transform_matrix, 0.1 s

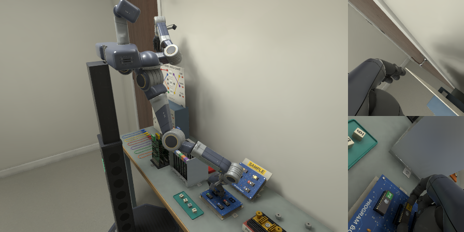R 308 -436 31, 12 5 -99, -11 99 4, 19, tips 17 23 107, 17 69 108, 6 45 62, -10 43 56, -22 41 51. L 392 381 645, 0 0 -100, -25 -97 0, 96, tips 15 12 123, 21 -106 124, 4 -106 125, -13 -107 122, -28 -104 102. Base. Camera -238 -1166 846, 38 84 -39, 90 -43 -5
right matrix: -0.987 -0.109 0.121 0.308 -0.104 0.993 0.049 -0.436 -0.125 0.036 -0.991 0.031; gripper: 0.019; thumb: 0.017 0.023 0.107; index: 0.017 0.069 0.108; middle: 0.006 0.045 0.062; ring: -0.010 0.043 0.056; little: -0.022 0.041 0.051
left matrix: 0.968 -0.250 -0.002 0.392 -0.250 -0.968 0.002 0.381 -0.002 -0.001 -1.000 0.645; gripper: 0.096; thumb: 0.015 0.012 0.123; index: 0.021 -0.106 0.124; middle: 0.004 -0.106 0.125; ring: -0.013 -0.107 0.122; little: -0.028 -0.104 0.102
base: 0.000 0.000 0.000

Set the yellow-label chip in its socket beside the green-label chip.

right matrix: -0.987 -0.109 0.118 0.307 -0.104 0.994 0.045 -0.437 -0.122 0.032 -0.992 0.030; gripper: 0.004; thumb: 0.016 0.031 0.104; index: 0.018 0.059 0.104; middle: 0.006 0.044 0.063; ring: -0.010 0.042 0.056; little: -0.021 0.041 0.051
left matrix: 0.968 -0.250 -0.001 0.392 -0.250 -0.968 0.001 0.381 -0.001 -0.001 -1.000 0.645
